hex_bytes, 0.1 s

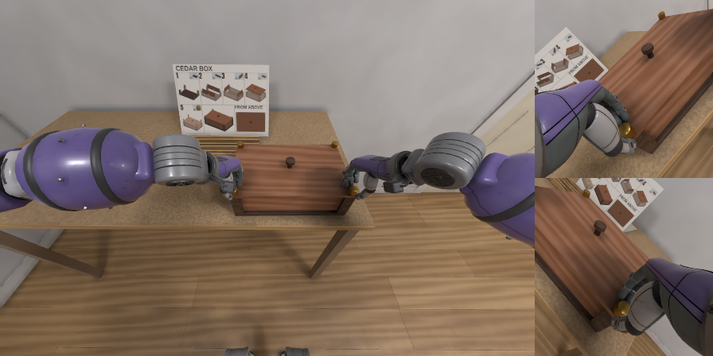R 238 390 301, 0 100 0, -32 0 95, 31, tips 15 24 124, 21 70 125, 4 70 126, -12 71 122. L -93 389 299, 0 100 0, -30 0 -95, 32, tips 15 -23 125, 21 -70 125, 4 -70 125, -13 -70 122. Base. Head 0 49. Camera 521, 0 75 66, 100 0 0

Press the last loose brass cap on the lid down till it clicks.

80080380C800800800ACD8008008008008008008008017ED800800800800800800800800800ABE800800800800800800800800800800800800800800800800800
